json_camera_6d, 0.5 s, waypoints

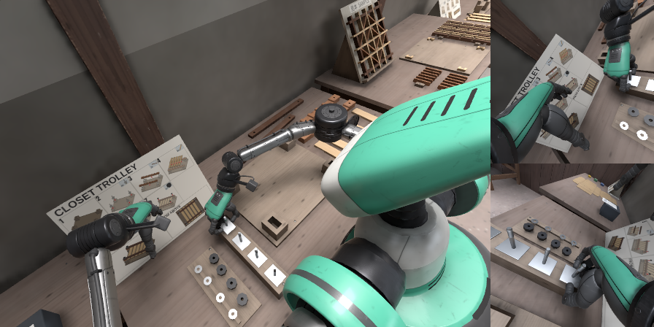R -58 207 761, 24 76 60, -72 56 -41, 20, tips 16 22 107, 17 70 108, 7 43 65, -10 41 57, -22 41 53. L -233 176 607, 9 68 73, 15 71 -68, 96, tips 15 12 123, 21 -106 124, 4 -106 125, -13 -107 122, -28 -104 102. Base. Camera 758, -10 -67 -73
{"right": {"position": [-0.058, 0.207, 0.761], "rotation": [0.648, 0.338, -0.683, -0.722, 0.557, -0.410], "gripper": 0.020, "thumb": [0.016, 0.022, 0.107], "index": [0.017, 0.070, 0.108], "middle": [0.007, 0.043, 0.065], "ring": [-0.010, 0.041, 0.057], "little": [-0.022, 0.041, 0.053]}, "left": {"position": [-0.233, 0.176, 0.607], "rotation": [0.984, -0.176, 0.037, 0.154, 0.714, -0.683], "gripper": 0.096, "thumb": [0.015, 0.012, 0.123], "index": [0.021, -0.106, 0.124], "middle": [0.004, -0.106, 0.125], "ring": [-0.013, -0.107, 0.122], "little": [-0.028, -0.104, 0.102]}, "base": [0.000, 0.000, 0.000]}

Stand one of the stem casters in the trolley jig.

{"right": {"position": [-0.070, 0.101, 0.754], "rotation": [0.633, 0.343, -0.694, -0.721, 0.588, -0.366], "gripper": 0.005, "thumb": [0.017, 0.029, 0.104], "index": [0.018, 0.061, 0.105], "middle": [0.007, 0.044, 0.064], "ring": [-0.010, 0.043, 0.056], "little": [-0.022, 0.042, 0.051]}, "left": {"position": [-0.233, 0.176, 0.606], "rotation": [0.984, -0.176, 0.038, 0.154, 0.715, -0.682], "gripper": 0.096, "thumb": [0.015, 0.012, 0.123], "index": [0.021, -0.106, 0.124], "middle": [0.004, -0.106, 0.125], "ring": [-0.013, -0.107, 0.122], "little": [-0.028, -0.104, 0.102]}, "base": [0.000, 0.000, -0.001]}
